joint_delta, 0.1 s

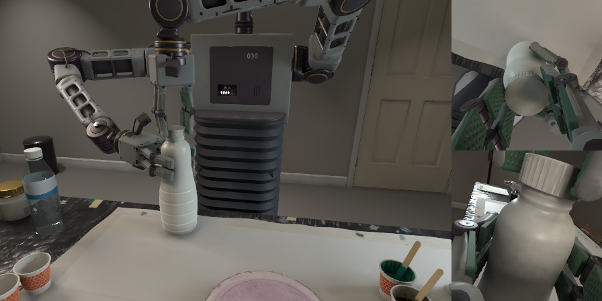R joints 90 70 -115 119 19 24 -127, 516 -94 178, 31 94 -14, 95 -31 -1, 70. L joints 124 5 -112 85 -54 77 107, 512 -102 263, 0 0 -100, 61 -79 0, 43. Torso joints 265. Camera 1095 102 415, -93 -14 -33, -16 99 1

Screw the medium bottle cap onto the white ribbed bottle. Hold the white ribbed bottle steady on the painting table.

R502500498500497499503486 L497500497503497495501488
